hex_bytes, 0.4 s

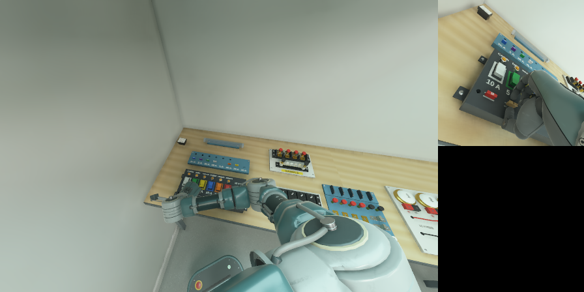R -140 717 301, 4 99 13, 29 -14 95, 7, tips 17 30 106, 18 61 108, 7 44 69, -10 41 61, -21 40 55. Base. Camera 750, 0 75 66, 100 0 0

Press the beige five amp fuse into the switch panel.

7F98216F9800800800E8B80081F8028008008007F47FA82280180280E7FD7FD81E800800800
